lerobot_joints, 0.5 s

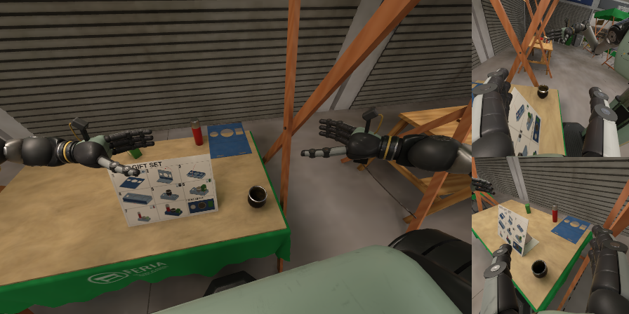R joints -35 49 68 138 -63 18 166, 428 -348 445, 75 57 -35, 61 -79 2, 126, tips 0 -75 145, 23 74 147, 0 74 147, -23 74 147. L joints 45 59 -30 100 -66 52 140, 496 168 443, -9 -98 -17, -99 8 9, 126, tips 0 76 145, 23 -74 147, 0 -74 147, -23 -74 147. Torso joints 805. Base. Head -14 47. Camera 130 -20 766, 66 -16 -74, -24 -97 0
{"right_j1.pos": -35.2, "right_j2.pos": 49.4, "right_j3.pos": 67.8, "right_j4.pos": 137.9, "right_j5.pos": -62.6, "right_j6.pos": 17.8, "right_j7.pos": 166.1, "right_grip.pos": 100, "right_thumb_x.pos": 0.0, "right_thumb_y.pos": -75.3, "right_thumb_z.pos": 145.1, "right_index_x.pos": 23.0, "right_index_y.pos": 73.6, "right_index_z.pos": 146.7, "right_middle_x.pos": 0.0, "right_middle_y.pos": 73.6, "right_middle_z.pos": 146.7, "right_ring_x.pos": -23.0, "right_ring_y.pos": 73.6, "right_ring_z.pos": 146.7, "left_j1.pos": 45.1, "left_j2.pos": 59.4, "left_j3.pos": -29.7, "left_j4.pos": 99.7, "left_j5.pos": -66.4, "left_j6.pos": 51.9, "left_j7.pos": 139.6, "left_grip.pos": 100, "left_thumb_x.pos": 0.0, "left_thumb_y.pos": 75.8, "left_thumb_z.pos": 144.9, "left_index_x.pos": 23.0, "left_index_y.pos": -74.1, "left_index_z.pos": 146.5, "left_middle_x.pos": 0.0, "left_middle_y.pos": -74.1, "left_middle_z.pos": 146.5, "left_ring_x.pos": -23.0, "left_ring_y.pos": -74.1, "left_ring_z.pos": 146.5, "t1.pos": 804.7, "forward.pos": 0.0, "left.pos": 0.0, "turn_left.pos": 0.0, "pan.pos": -13.7, "tilt.pos": 47.4}

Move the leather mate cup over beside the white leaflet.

{"right_j1.pos": -35.3, "right_j2.pos": 49.3, "right_j3.pos": 68.0, "right_j4.pos": 138.1, "right_j5.pos": -62.7, "right_j6.pos": 17.9, "right_j7.pos": 166.2, "right_grip.pos": 100, "right_thumb_x.pos": 0.0, "right_thumb_y.pos": -75.3, "right_thumb_z.pos": 145.1, "right_index_x.pos": 23.0, "right_index_y.pos": 73.6, "right_index_z.pos": 146.8, "right_middle_x.pos": 0.0, "right_middle_y.pos": 73.6, "right_middle_z.pos": 146.8, "right_ring_x.pos": -23.0, "right_ring_y.pos": 73.6, "right_ring_z.pos": 146.8, "left_j1.pos": 45.0, "left_j2.pos": 59.5, "left_j3.pos": -29.5, "left_j4.pos": 99.8, "left_j5.pos": -66.4, "left_j6.pos": 51.9, "left_j7.pos": 139.6, "left_grip.pos": 100, "left_thumb_x.pos": 0.0, "left_thumb_y.pos": 75.8, "left_thumb_z.pos": 144.9, "left_index_x.pos": 23.0, "left_index_y.pos": -74.1, "left_index_z.pos": 146.5, "left_middle_x.pos": 0.0, "left_middle_y.pos": -74.1, "left_middle_z.pos": 146.5, "left_ring_x.pos": -23.0, "left_ring_y.pos": -74.1, "left_ring_z.pos": 146.5, "t1.pos": 804.7, "forward.pos": 7.0, "left.pos": 1.0, "turn_left.pos": -7.0, "pan.pos": -13.7, "tilt.pos": 47.4}
